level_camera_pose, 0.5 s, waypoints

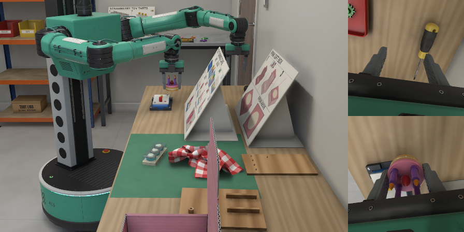R -15 516 1865, 0 100 0, 100 0 -1, 59. L 298 460 1963, 0 100 1, 100 0 -4, 68. Base. Camera 582, 0 34 94, 100 1 0
R496629716500600500600500499059 L574615741500600501600500496068 B500500500

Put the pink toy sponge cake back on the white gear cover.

R485629710500600500600500499049
